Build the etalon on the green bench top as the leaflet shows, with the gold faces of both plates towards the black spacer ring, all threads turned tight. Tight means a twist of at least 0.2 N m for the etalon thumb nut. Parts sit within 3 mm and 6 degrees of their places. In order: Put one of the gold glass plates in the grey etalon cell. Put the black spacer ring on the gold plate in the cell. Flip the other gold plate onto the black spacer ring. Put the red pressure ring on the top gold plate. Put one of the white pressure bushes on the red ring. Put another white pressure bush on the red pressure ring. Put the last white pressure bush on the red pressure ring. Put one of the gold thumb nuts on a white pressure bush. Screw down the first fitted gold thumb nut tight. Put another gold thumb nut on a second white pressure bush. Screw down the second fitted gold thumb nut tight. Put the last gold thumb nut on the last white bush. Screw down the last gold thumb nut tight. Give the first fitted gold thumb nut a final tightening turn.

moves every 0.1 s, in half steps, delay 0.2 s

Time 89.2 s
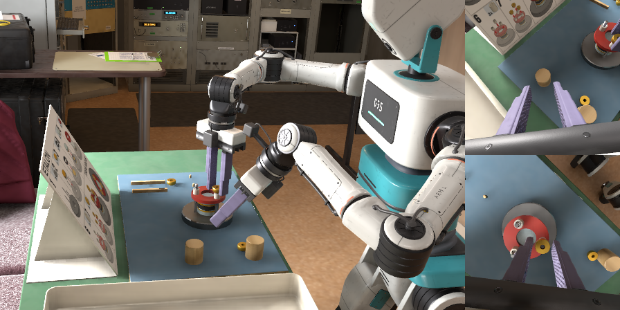C522 R502663588500600500577500436035e533597657 L504653534448582526545500589041e579618456

R500500500500500500478
hold
hold
hold
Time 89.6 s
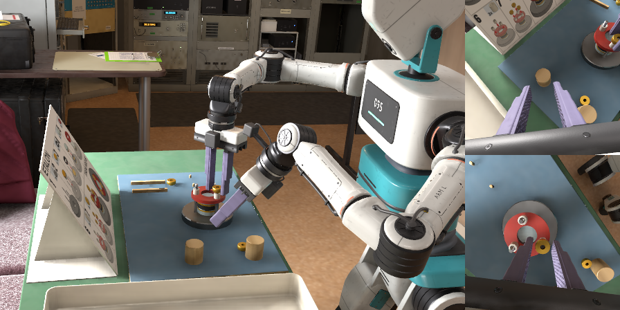C522 R502663588500600500583500444035e533597657 L504653534448582526545500589041e579618456

hold
hold
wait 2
R498500500500546500500e502492502
R498500500500592500500
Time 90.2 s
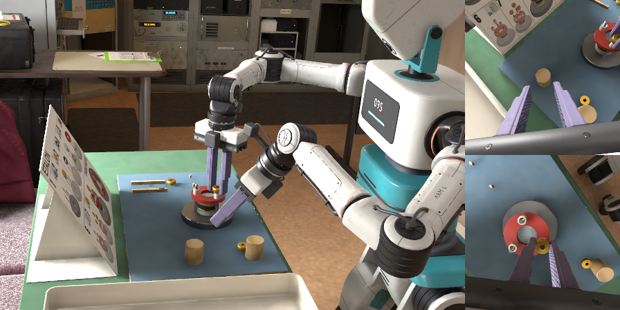C522 R503663588500600500582500443025e533597657 L504653534448582526545500589041e579618456

R498500500500606500500
R500500500500606500500
R500500500500608500500
R500500500500608500500
